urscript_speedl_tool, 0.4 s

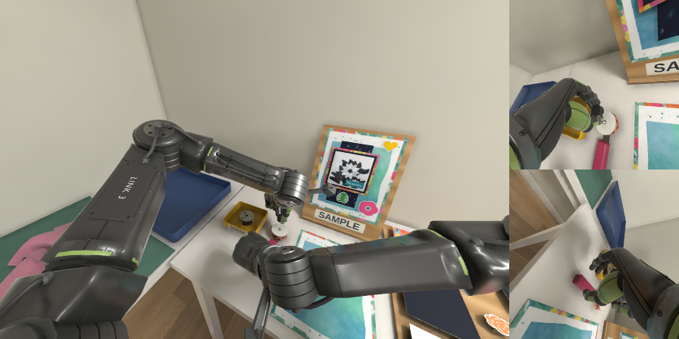R 6 435 258, 26 87 42, -85 0 52, 42, tips 15 18 125, 24 75 126, 6 75 125, -10 41 66, -21 39 59. L 89 423 407, 1 100 0, 11 0 -99, 18, tips 16 -30 124, 23 -63 125, 6 -63 125, -10 -43 56, -22 -42 51. Base. Camera 494, 0 51 86, 100 0 0

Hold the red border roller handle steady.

speedl(in_tool([0.000, -0.001, 0.000, 0.00, 0.00, 0.00]), a=5) # right
rq_move(141) # right
set_thumb([0.000, 0.000, 0.000]) # right
set_index([0.000, 0.000, 0.000]) # right
set_middle([0.000, 0.000, 0.000]) # right
set_ring([0.000, 0.000, 0.000]) # right
set_little([0.000, 0.000, 0.000]) # right
speedl(in_tool([-0.010, 0.045, 0.009, 0.00, 0.00, -0.98]), a=5) # left
rq_move(246) # left
set_thumb([0.000, 0.000, 0.000]) # left
set_index([0.000, 0.000, 0.000]) # left
set_middle([0.000, 0.000, 0.000]) # left
set_ring([0.000, 0.000, 0.000]) # left
set_little([0.000, 0.000, 0.000]) # left
set_base([0.000, 0.000, 0.000])
